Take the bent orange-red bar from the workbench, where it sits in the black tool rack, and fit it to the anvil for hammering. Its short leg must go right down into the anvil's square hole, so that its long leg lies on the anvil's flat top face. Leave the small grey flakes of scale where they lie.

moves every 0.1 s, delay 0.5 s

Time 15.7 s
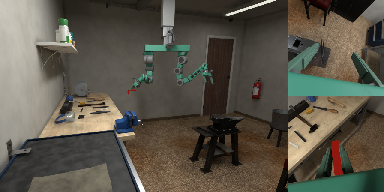C512 R458592777429567520527500596021e519565856 L706565773510578438409483463104e631573851

B497577522
B497577521
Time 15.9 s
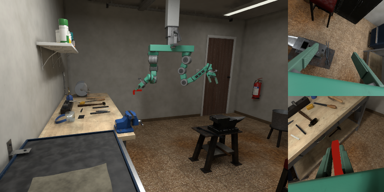C512 R475592776428567518524500597021e533565856 L723565779512578439410483460104e646573854

B497577522
B497578522
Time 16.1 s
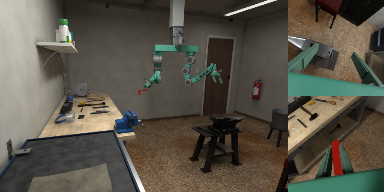C512 R493592774428567515521500598021e549565857 L741565785514578439411483458104e661573858

B497578522
B497579522
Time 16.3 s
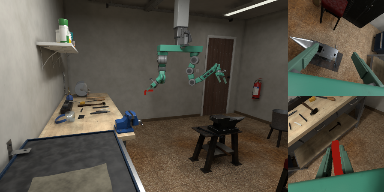C512 R511592774427567513518500598021e564565858 L759565793516578440413483455104e676573863

B497578522
B497578522
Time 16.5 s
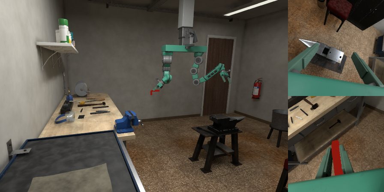C512 R530592774427567511515500599021e580565860 L777565801518578440414483452104e692573868

B497577522
B497577522
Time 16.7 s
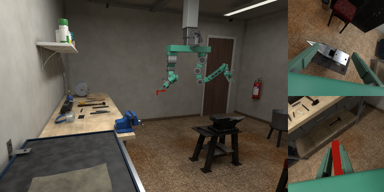C512 R549592774426567508511500599021e596565862 L794565809520578441416483449104e708573874

B497577522
B497576522
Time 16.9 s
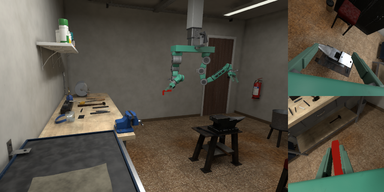C512 R568593775426567506508500600021e612565864 L812565819522578442417483446104e724573880

B497574521
B497573521
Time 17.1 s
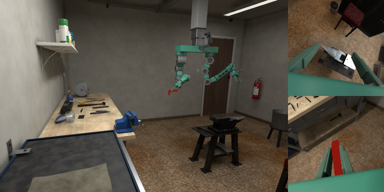C512 R587592777426567503505500600021e628565868 L830565828524578442419483444104e739573887

B497572521
B498570520
